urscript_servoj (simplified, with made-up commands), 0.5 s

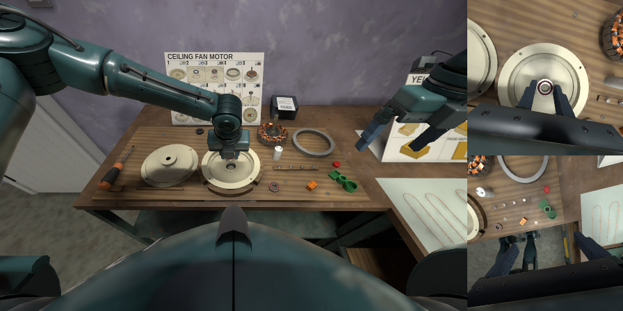R joints -6 128 11 119 125 -75 30, 351 -339 226, 0 0 -100, 0 -100 0, 110. L joints 109 13 -117 104 85 -64 91, 453 13 78, 29 0 -96, -1 -100 0, 34. Torso joints 386. Base. Head 0 48. Camera 108 0 462, 67 0 -74, 0 -100 0
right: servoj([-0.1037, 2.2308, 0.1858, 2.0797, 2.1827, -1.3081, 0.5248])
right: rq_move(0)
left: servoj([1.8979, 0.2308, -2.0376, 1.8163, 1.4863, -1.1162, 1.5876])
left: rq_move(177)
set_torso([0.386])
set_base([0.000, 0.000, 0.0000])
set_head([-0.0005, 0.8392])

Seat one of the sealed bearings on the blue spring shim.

left: servoj([1.8762, 0.2183, -2.0490, 1.8456, 1.4490, -1.1101, 1.6417])
left: rq_move(204)
set_base([0.000, 0.000, 0.0001])
set_head([-0.0019, 0.8374])
